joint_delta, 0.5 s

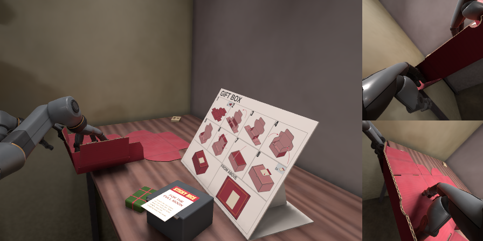R joints 39 15 -53 91 23 -68 31, 568 84 18, -2 -2 -100, 82 57 -2, 96, tips 17 -13 122, 29 106 124, 6 115 123, -18 107 121. L joints -28 6 -14 122 -34 -35 39, 477 276 17, 47 12 -88, -85 -22 -48, 42, tips 17 -17 124, 26 -75 125, 6 -76 125, -15 -76 121. Torso joints 610. Base. Camera 402 -857 429, 49 82 -29, 86 -51 2

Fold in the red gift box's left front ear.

R513490497466532486487495t500499500i500501500m500488503r500500500 L599582473491592364504501t500500500i500498500m500500500r500500500 B500500500
